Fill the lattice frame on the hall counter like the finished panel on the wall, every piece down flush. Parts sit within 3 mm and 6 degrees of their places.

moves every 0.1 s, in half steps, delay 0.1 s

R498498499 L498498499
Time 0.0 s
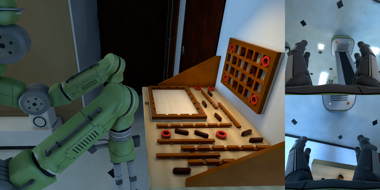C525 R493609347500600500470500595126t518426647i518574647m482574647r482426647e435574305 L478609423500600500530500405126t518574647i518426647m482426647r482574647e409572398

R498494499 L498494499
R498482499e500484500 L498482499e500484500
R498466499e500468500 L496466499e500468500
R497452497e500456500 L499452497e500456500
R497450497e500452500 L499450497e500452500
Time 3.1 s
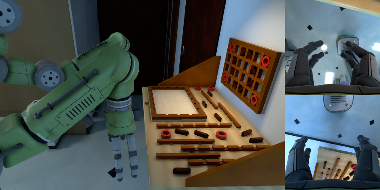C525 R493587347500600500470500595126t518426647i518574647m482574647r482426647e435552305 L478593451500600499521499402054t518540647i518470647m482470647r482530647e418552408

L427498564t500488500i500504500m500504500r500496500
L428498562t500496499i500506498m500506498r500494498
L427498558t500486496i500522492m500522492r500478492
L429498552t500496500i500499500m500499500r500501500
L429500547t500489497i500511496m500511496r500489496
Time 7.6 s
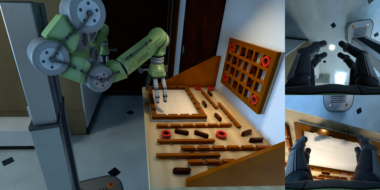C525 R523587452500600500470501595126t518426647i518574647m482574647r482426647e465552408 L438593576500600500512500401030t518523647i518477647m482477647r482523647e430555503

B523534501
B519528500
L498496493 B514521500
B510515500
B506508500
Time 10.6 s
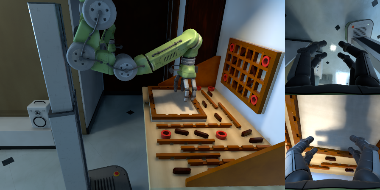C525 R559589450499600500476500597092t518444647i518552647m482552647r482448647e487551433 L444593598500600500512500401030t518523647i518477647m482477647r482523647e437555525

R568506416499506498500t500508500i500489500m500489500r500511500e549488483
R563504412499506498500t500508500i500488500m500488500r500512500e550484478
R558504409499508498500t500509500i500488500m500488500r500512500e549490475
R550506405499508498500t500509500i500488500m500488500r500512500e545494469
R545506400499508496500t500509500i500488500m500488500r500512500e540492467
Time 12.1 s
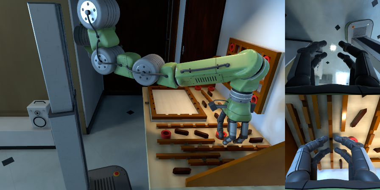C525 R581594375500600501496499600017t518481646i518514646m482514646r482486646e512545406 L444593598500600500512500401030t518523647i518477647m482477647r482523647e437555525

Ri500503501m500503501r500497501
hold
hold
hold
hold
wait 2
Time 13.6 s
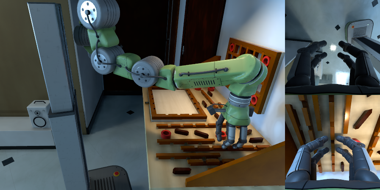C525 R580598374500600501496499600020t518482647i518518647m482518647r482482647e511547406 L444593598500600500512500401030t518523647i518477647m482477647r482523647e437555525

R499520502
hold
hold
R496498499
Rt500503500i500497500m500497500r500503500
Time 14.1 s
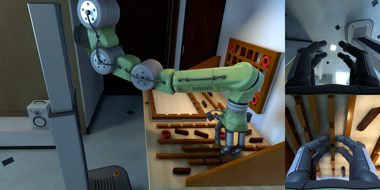C525 R580603375500600499496501600020t518482647i518518647m482518647r482482647e510550407 L444593598500600500512500401030t518523647i518477647m482477647r482523647e437555525

Rt500505500i500495500m500495500r500505500
Rt500505500i500495500m500495500r500505500
Rt500505500i500495500m500495500r500506500
Rt500505500i500495500m500494500r500506500
Rt500501499i500498499m500498499r500502499
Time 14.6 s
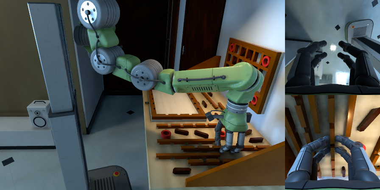C525 R580603374500600499496501600010t518487647i518513647m482513647r482487647e510550407 L444593598500600500512500401030t518523647i518477647m482477647r482523647e437555525

Rt500506497i500491496m500491496r500509496
Rt500511495i500484492m500484492r500516492
R498494501t500514493i500480490m500480490r500520490
R498474501
R497454505t500513494i500481491
R492450521500496500500
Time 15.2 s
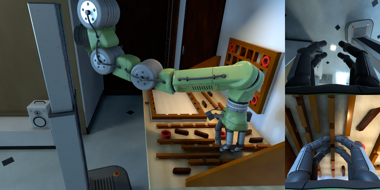C525 R580602374500600499496501600006t518489646i518511646m482511646r482489646e510549407 L444593598500600500512500401030t518523647i518477647m482477647r482523647e437555525

R486460542500490500500
R481476569500484500500
R476488591502480501500
R472494599502478501500
R472498599500476500500e461502543 Le500502500
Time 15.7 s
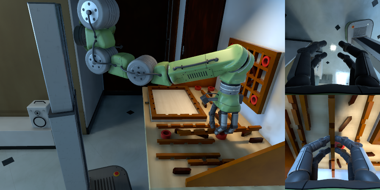C525 R576593388501600500485500599006t518489646i518512646m482511646r482489646e505547413 L444593598500600500512500401030t518523647i518477647m482477647r482523647e437555525

R470500601500474500500
R468500600501474502500
R467500598502474501500
R467500596502472501500
R465500597502470501500
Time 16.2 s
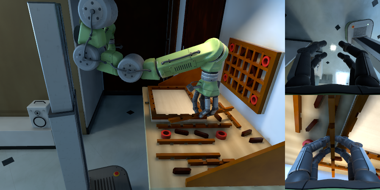C525 R569592413501600499465501594006t518489646i518512646m482511646r482489646e494549424 L444593598500600500512500401030t518523647i518477647m482477647r482523647e437555525

R464498595500468500500
R461500591500466500500
R460500588502466501500
R460498581502466501500
R462498574502464501500e481510512
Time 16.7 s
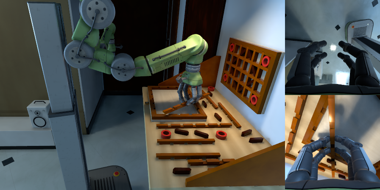C525 R559592441500600499436501577006t518489646i518512646m482511646r482489646e485550430 L444593598500600500512500401030t518523647i518477647m482477647r482523647e437555525

R461500564502464501500e484516509
R461500556502464499500
R462498547502464499500
R462500539501464502500
R463500528501466502500
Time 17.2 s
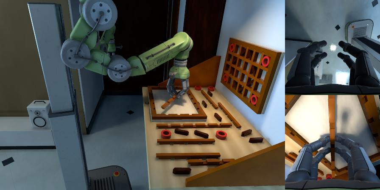C525 R549592459501600500414501551006t518489646i518512646m482511646r482489646e479552432 L444593598500600500512500401030t518523647i518477647m482477647r482523647e437555526

R462500520500466500500
R464498511502464499500
R463500503502464501500
R465500494501466502500
R465504488500466500500
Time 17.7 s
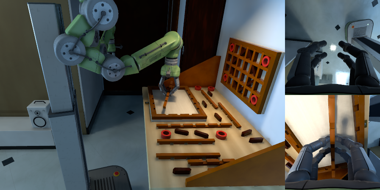C525 R539592464500600500402500520006t518489646i518512646m482511646r482489646e473551430 L444593598500600500512500401030t518523647i518477647m482477647r482523647e437555526

R469506482500470500500
R477506480500476500500
R488506487500486500500
R494506495
R499504498
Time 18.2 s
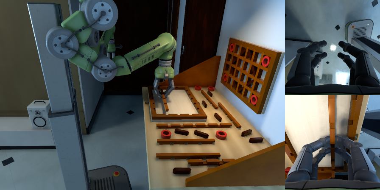C525 R532594460501600500400501495006t518489646i518512646m482511646r482489646e465550427 L444593598500600500512500401030t518523647i518477647m482477647r482523647e437555526

hold
hold
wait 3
R499500498
hold
hold
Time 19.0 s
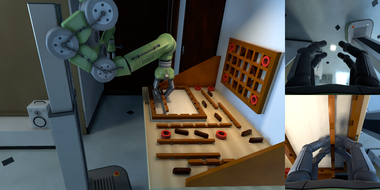C525 R532594460500600500400500495006t518489646i518512646m482511646r482489646e465551427 L444593598500600500512500401030t518523647i518477647m482477647r482523647e437555526

hold
R499504496
R498510494
R499514496e500516500
R498516499
R498512499
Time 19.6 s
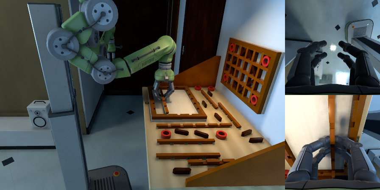C525 R532597460500600500400500495006t518489646i518512646m482511646r482489646e465552427 L444593598500600500512500401030t518523647i518477647m482477647r482523647e437555526

R499508498
R499506498
R499506496
R499508496
R499510498
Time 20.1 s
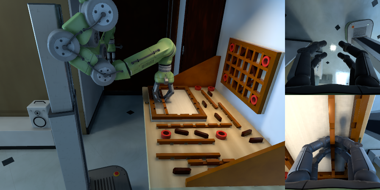C525 R532599460500600500400500495006t518489646i518512646m482511646r482489646e465554426 L444593598500600500512500401030t518523647i518477647m482477647r482523647e437555526

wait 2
Rt500509496i500485494m500485494r500514494
R499498498t500503499i500495498m500495498r500505498
Rt500499500i500501500m500501500r500499500
Rt500499500i500501500m500501500r500499500
Rt500498500i500502500m500502500r500499500
Rt500498500i500502500m500502500r500498500
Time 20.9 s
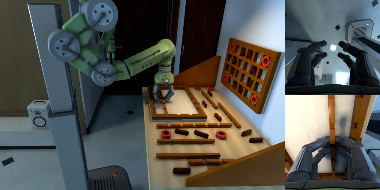C525 R532600460500600500400500495011t518487646i518514646m482514647r482487647e465555426 L444593598500600500512500401030t518523647i518477647m482477647r482523647e437555526

Rt500494500i500506500m500506500r500494500
Rt500489500i500511500m500511500r500488500
Rt500490500i500510500m500510500
Rt500493500
Rm500504500
Ri500502500
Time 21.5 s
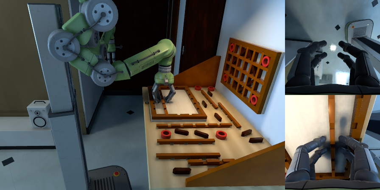C525 R532600459500600500400500495033t518475646i518524646m482524647r482476647e465555426 L444593598500600500512500401030t518523647i518477647m482477647r482523647e437555526

Rm500501500r500499500
hold
R499496498t500503500i500497500m500497500r500503500
R499484498t500505500i500495500m500495500r500505500
R504470499500502500500m500495500
R521466502500510500500t500505500i500495500m500495500r500505500
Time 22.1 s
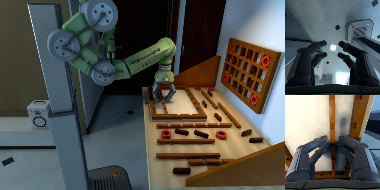C525 R532598459501600500400501496029t518478646i518523647m482523647r482477647e465554426 L444593598500600500512500401030t518523647i518477647m482477647r482523647e437555526

R545470503498518501500t500501500i500498500m500498500r500502500
R566482505500528500500t500505499i500492498m500492498r500508498
R578492503500534500500t500501500i500498500m500498500r500502500
R580498496500536500500t500504499i500494498m500494498r500506498
R577498491500536500500t500509497i500489496m500488496r500512496
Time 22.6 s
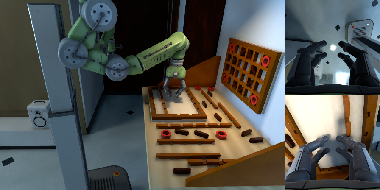C525 R548593460500600499402500519018t518482646i518517646m482517646r482483646e478551432 L444593598500600500512500401030t518523647i518477647m482477647r482523647e437555526

R571498486499538498500t500499501i500501501m500502501r500498501
R566498482501538498500m500505502r500495502
R557500476501536498500
R554500471499536498500
R551498468499536498500
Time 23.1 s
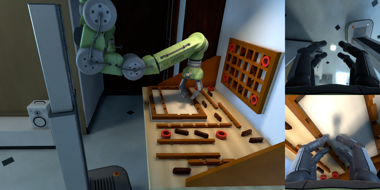C525 R567593456499600500414500551019t518482647i518517647m482517646r482483646e495551435 L444593598500600500512500401030t518523647i518477647m482477647r482523647e437555526

R550498464499536498500i500501500
R544500459499536498500
R538500453499536498500
R532498448499536498500
R529498443499536498500
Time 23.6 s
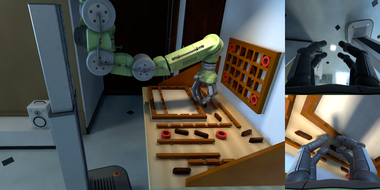C525 R579593445500600500437500577020t518482647i518518647m482518647r482482647e506551434 L444593598500600500512500401030t518523647i518477647m482477647r482523647e437555526

R525498438500538500500
R522498435500538500500
R516498430499536498500
R511498428499536498500
R507498420499536498500
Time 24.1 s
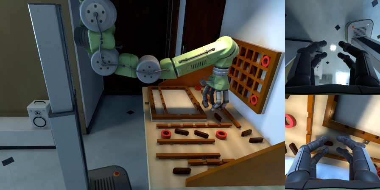C525 R586593428500600500467500594020t518482647i518518647m482518647r482482647e511551428 L444593598500600500512500401030t518523647i518477647m482477647r482523647e437555526

R504500419500534500500
R499504427500530500500
R497506442499524498500
R496508468498514501500
R497506490498504501500
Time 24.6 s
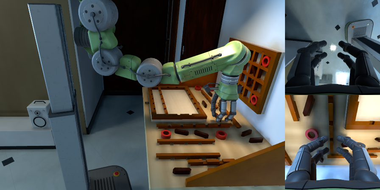C525 R587594409500600501494499600020t518482647i518518647m482518647r482482647e513552420 L444593598500600500512500401030t518523647i518477647m482477647r482523647e437555526

hold
hold
hold
hold
R494498500
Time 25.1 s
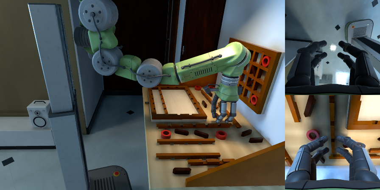C525 R587595409500600500495500600020t518482647i518518647m482518647r482482647e513552420 L444593598500600500512500401030t518523647i518477647m482477647r482523647e437555526

R472490496
R442486495
R415488495e425498506 Le500502500
R402496495
R408502495
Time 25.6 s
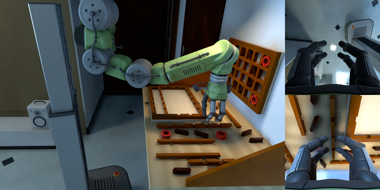C525 R573592408501600500495500600020t518482647i518518647m482518647r482482647e503553421 L444592598500600500512500401030t518523647i518477647m482477647r482523647e437555526

R425510496
R459510496501498502500
R489510497
Re494486502
hold
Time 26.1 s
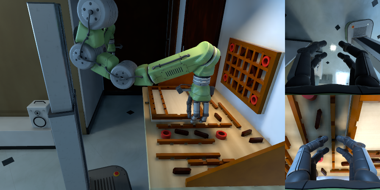C525 R561595407500600500494500600020t518482647i518518647m482518647r482482647e489555422 L444593598500600500512500401030t518523647i518477647m482477647r482523647e437556526

hold
R496498499
hold
hold
R526492502
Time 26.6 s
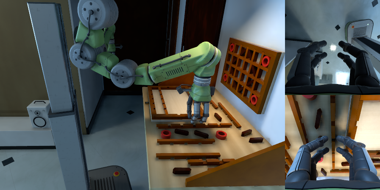C525 R561595407500600500494500600020t518482647i518518647m482518647r482482647e489554422 L444593598500600500512500401030t518523647i518477647m482477647r482523647e437556526

R556486504
R583488504e577478491
R594496507e584478493
R588502506e574482494
R568506504e560492496 Le500500500
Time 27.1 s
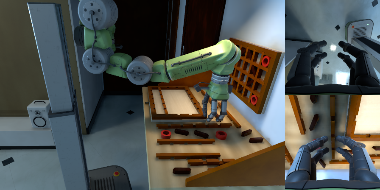C525 R580593408499600500494500600020t518482647i518518647m482518647r482482647e504550421 L444593598500600500512500401030t518523647i518477647m482477647r482523647e437556526

R537506503e531500499 Le500496500
R509504501
hold
hold
hold
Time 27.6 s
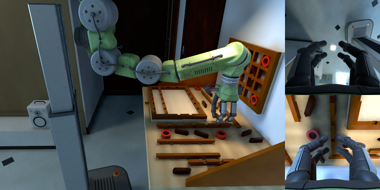C525 R587595409500600500494500600020t518482647i518518647m482518647r482482647e512549420 L444593598500600500512500401030t518523647i518477647m482477647r482523647e437555526

hold
hold
hold
R470492497
R438486496
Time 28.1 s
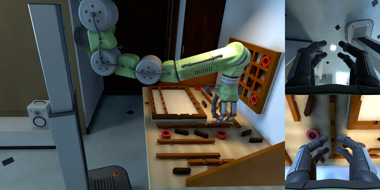C525 R586595409500600500494500600020t518482647i518518647m482518647r482482647e512549420 L444593598500600500512500401030t518523647i518477647m482477647r482523647e437555526

R412488494
R401494493
R408504493
R427510495
R460510498
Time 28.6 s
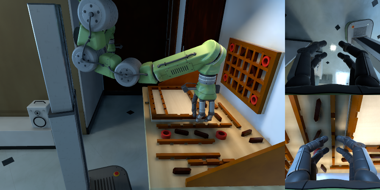C525 R564593407501600500494500600020t518482647i518518647m482518647r482482647e493552422 L444593598500600500512500401030t518523647i518477647m482477647r482523647e437555526

R487508498
hold
hold
R498500501
hold
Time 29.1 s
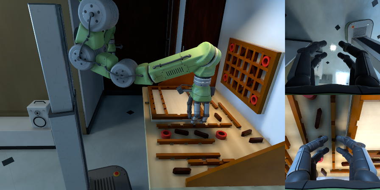C525 R561595407500600500494500600020t518482647i518518647m482518647r482482647e488553422 L445593598500600500512500401030t518523647i518477647m482477647r482523647e437555526

hold
hold
R498518499
R498534501
R500540500
